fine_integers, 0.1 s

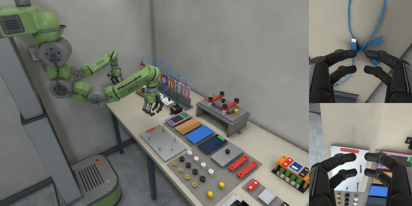R 461 -367 912, 0 0 -100, 99 16 0, 14, tips 18 -15 131, 18 15 131, -18 15 130, -18 -15 130. L 505 235 849, 5 2 -100, -31 95 1, 15, tips 18 16 131, 18 -15 131, -18 -15 131, -18 15 131. Base. Camera -10 -1135 1557, 45 71 -54, 83 -56 -5
46121,-36678,91187,20285,23958,-18,1438,1844,-1498,13071,1842,1540,13062,-1842,1509,13027,-1842,-1523,13045,50472,23523,84940,-4838,30514,209,1509,1837,1561,13100,1842,-1548,13103,-1842,-1545,13063,-1842,1521,13055,0,0,0

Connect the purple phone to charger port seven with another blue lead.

46120,-36679,91192,20285,23958,-17,1380,1844,-1494,13071,1842,1546,13055,-1842,1536,13079,-1842,-1598,13057,50855,23434,84952,2023,30873,400,1496,1839,1556,13100,1842,-1600,13039,-1842,-1521,13050,-1842,1497,13042,-7,2,0
